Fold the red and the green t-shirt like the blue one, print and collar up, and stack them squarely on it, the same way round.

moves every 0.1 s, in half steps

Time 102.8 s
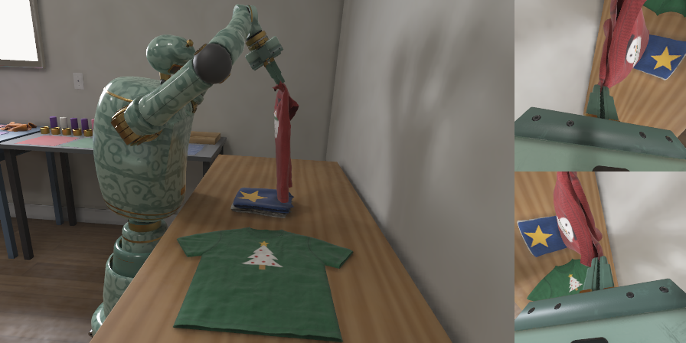C518 R519512519557582503582443497002e473501455 L521514555557582497418557504003e463483623

hold
hold
hold
hold
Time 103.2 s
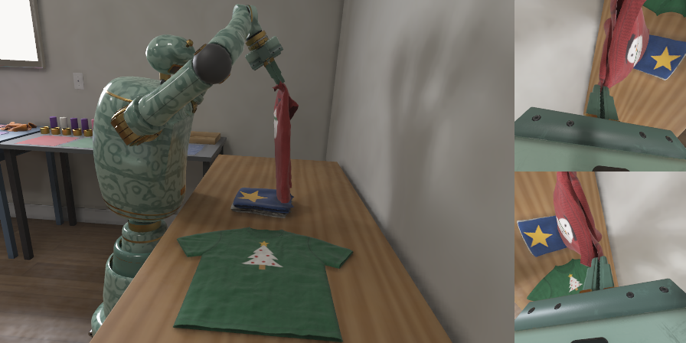C518 R519512518557582503582443496002e473501455 L521514555557582497418557504003e463483623

hold
hold
hold
hold
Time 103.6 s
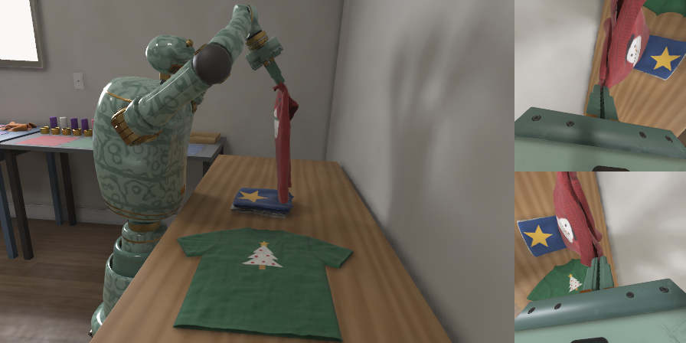C518 R519512518557582503582443496002e473501455 L521514554557582497418557504003e463483623

hold
hold
hold
R504500499 L504498499
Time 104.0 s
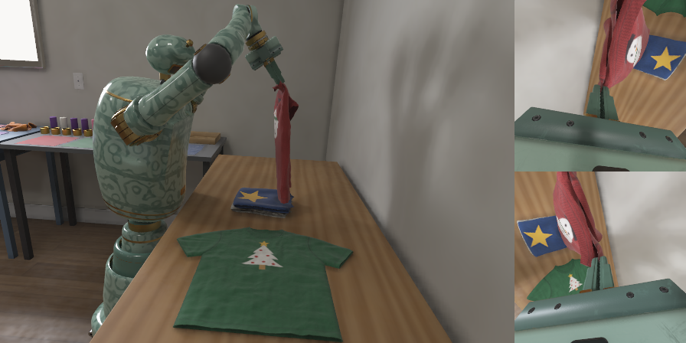C518 R519512518558582503582443496002e473501455 L521514554557582497418557504003e463483623

R512502498500502503500 L510498497501500502500e515510493
R514502499499502506500 L513498497501500504500e522514492
R516502497 L516498497e519512492
R513502497500500503500 L513498497500500503500
